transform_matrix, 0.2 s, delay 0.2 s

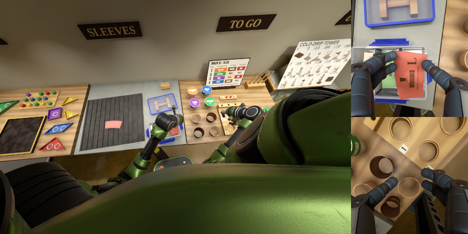R 312 -421 153, 12 -15 -98, -82 -58 -1, 40, tips 0 -29 145, 12 28 146, -12 28 147. L 405 -70 130, 46 7 -89, -9 -99 -13, 41, tips 0 29 145, 12 -29 146, -12 -29 146. Base. Camera 90 -15 866, 40 -9 -91, -23 -97 0
right matrix: 0.563 -0.818 0.115 0.312 -0.804 -0.575 -0.154 -0.421 0.192 -0.006 -0.981 0.153; gripper: 0.040; thumb: 0.000 -0.029 0.145; index: 0.012 0.028 0.146; middle: -0.012 0.028 0.147
left matrix: 0.884 -0.091 0.459 0.405 -0.139 -0.988 0.070 -0.070 0.447 -0.126 -0.885 0.130; gripper: 0.041; thumb: 0.000 0.029 0.145; index: 0.012 -0.029 0.146; middle: -0.012 -0.029 0.146
base: 0.000 0.000 0.000

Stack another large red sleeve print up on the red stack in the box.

right matrix: 0.563 -0.818 0.115 0.312 -0.803 -0.575 -0.154 -0.421 0.192 -0.006 -0.981 0.153; thumb: 0.000 -0.030 0.145
left matrix: 0.883 -0.091 0.460 0.404 -0.139 -0.988 0.070 -0.071 0.448 -0.126 -0.885 0.087; gripper: 0.026; thumb: 0.000 0.026 0.145; index: 0.012 -0.026 0.146; middle: -0.012 -0.026 0.146
